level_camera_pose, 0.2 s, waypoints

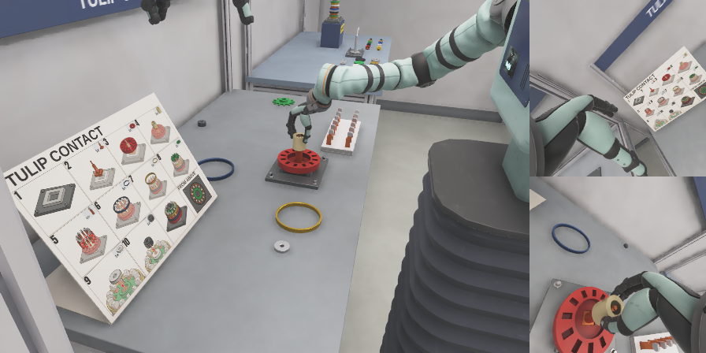R 100 453 975, 2 100 0, -61 1 79, 31, tips 13 17 104, 20 60 105, 6 61 105. L -68 62 448, 0 100 0, 99 0 -17, 81, tips 13 10 103, 18 -89 104, 3 -89 105. Base. Camera 563, 0 51 86, 100 -1 0
R525613494502600500439501579031t500500500i500500500m500500500 L483516362500600500599500483081t500500500i500500500m500500500 B500500500

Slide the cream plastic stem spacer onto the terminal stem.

R525616494502600500439501579017t501515497i499492498m500492497 L483516362500600500598500483081
